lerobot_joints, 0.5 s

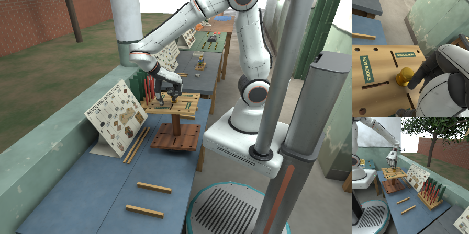R joints -34 10 115 -54 103 117, 422 128 301, 0 0 -100, -29 -96 0, 29, tips 21 31 177, 21 100 177, 9 62 105, -14 57 94, -30 55 85. Torso joints 576. Base. Camera -196 832 816, 53 -65 -55, -78 -62 -1
{"j1.pos": -34.1, "j2.pos": 10.5, "j3.pos": 114.6, "j4.pos": -54.4, "j5.pos": 103.3, "j6.pos": 116.8, "grip.pos": 21, "thumb_x.pos": 21.1, "thumb_y.pos": 31.0, "thumb_z.pos": 176.7, "index_x.pos": 20.7, "index_y.pos": 99.9, "index_z.pos": 177.3, "middle_x.pos": 9.2, "middle_y.pos": 61.8, "middle_z.pos": 105.3, "ring_x.pos": -13.8, "ring_y.pos": 56.9, "ring_z.pos": 93.9, "little_x.pos": -30.5, "little_y.pos": 55.0, "little_z.pos": 85.0, "t1.pos": 575.6, "forward.pos": 0.0, "left.pos": 0.0, "turn_left.pos": 0.0}

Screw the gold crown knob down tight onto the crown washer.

{"j1.pos": -31.2, "j2.pos": 3.7, "j3.pos": 123.2, "j4.pos": -54.3, "j5.pos": 98.3, "j6.pos": 116.6, "grip.pos": 21, "thumb_x.pos": 21.0, "thumb_y.pos": 31.2, "thumb_z.pos": 176.7, "index_x.pos": 24.0, "index_y.pos": 100.9, "index_z.pos": 178.4, "middle_x.pos": 9.0, "middle_y.pos": 61.7, "middle_z.pos": 105.3, "ring_x.pos": -13.8, "ring_y.pos": 57.0, "ring_z.pos": 94.0, "little_x.pos": -30.2, "little_y.pos": 55.0, "little_z.pos": 85.0, "t1.pos": 574.9, "forward.pos": 0.0, "left.pos": 0.0, "turn_left.pos": 0.0}
